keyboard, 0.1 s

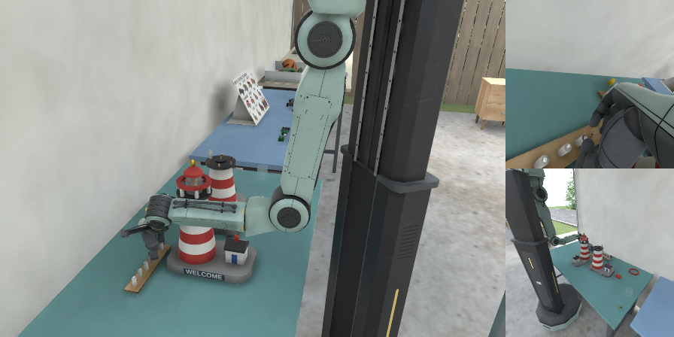R -306 767 1014, -2 100 5, -40 -5 91, 12, tips 22 34 128, 24 78 131, 7 52 89, -13 48 79. Base. Camera 810, 1 42 91, 100 -1 0

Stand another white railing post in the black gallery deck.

> f11 w1 q1
